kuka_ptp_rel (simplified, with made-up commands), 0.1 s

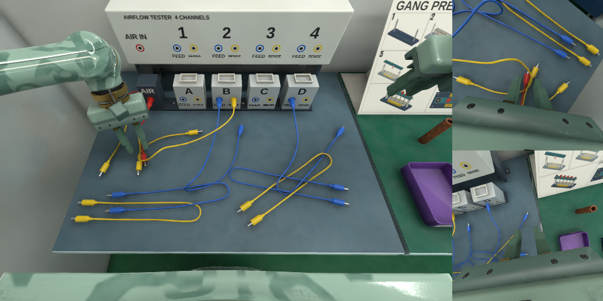R joints 130 74 -117 123 -123 89 -157, 471 -344 212, 35 0 -94, 0 -100 0, 26. L joints 91 47 -98 98 132 -101 -80, 435 221 61, -33 -12 -94, -33 94 0, 26. Torso joints 288. Base. Head 0 59. Camera 154 0 507, 51 0 -86, 0 -100 0

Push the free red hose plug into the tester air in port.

R: PTP_REL {A1 -0.03, A2 -0.03, A3 0.00, A4 -0.06, A5 0.02, A6 -0.03, A7 -0.01}
L: PTP_REL {A1 -0.87, A2 -0.60, A3 0.08, A4 -0.85, A5 -0.79, A6 0.73, A7 -0.28}
L: GRIP(21.7)
